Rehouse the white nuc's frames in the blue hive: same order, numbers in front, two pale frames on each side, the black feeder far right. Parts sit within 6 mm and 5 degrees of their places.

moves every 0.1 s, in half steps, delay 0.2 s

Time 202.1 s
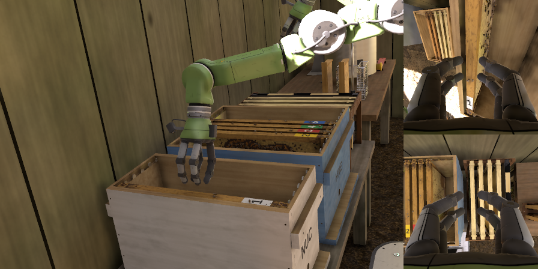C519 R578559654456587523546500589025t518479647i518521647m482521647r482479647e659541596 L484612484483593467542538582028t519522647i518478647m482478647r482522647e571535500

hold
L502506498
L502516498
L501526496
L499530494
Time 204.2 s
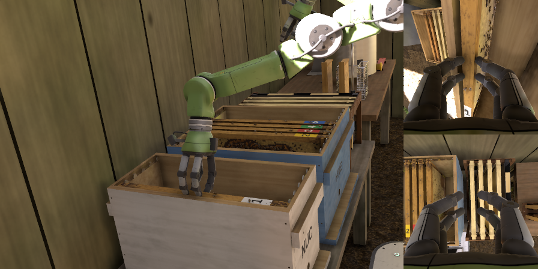C519 R578559654456587523546500589025t518479647i518521647m482521647r482479647e659541596 L484620483482592466542538582018t519515647i518481647m482480647r482517646e568537500

Lm500507499r500498500
Li500508499r500500499
Li500509498m500507499
Lm500507499
Li500509499m500507499
Lt499500500m500507499r500499500
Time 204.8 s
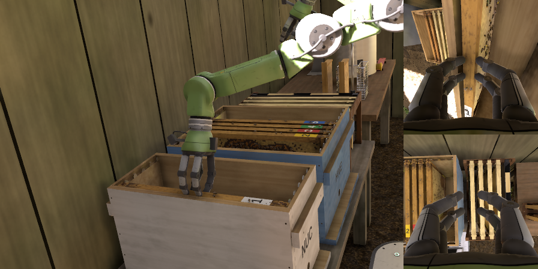C519 R578559654456587523546500589025t518479647i518521647m482521647r482479647e659541596 L484620483482592466542539582018t519516647i518483648m482483647r482517647e568537500

Li500509499m500508499
Lt500499500i500510498m500508499
Li500510498m500508499
Li500510498m500509498
Li500510498m500509498
Li500510498m500509498
Lt500492497i500513494m500512495r500489496
Lt500481492i500529485m500528486r500473488
Lt500471485i500542472m500540473r500460476
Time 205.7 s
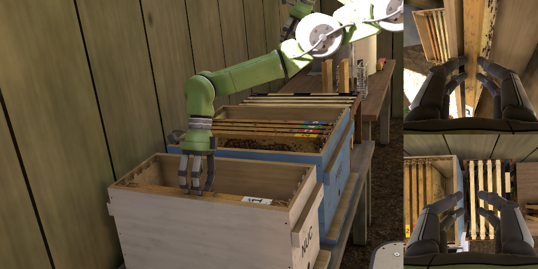C519 R579559655456587523546500589025t518479647i518521647m482521647r482479647e659541596 L484619483481592466542539582016t518519647i518487649m482487648r482519648e568537500

Lt500469483i500546467m500544469r500457473
Lr500458474
L508508500
L508498500
L508484500
L506462499
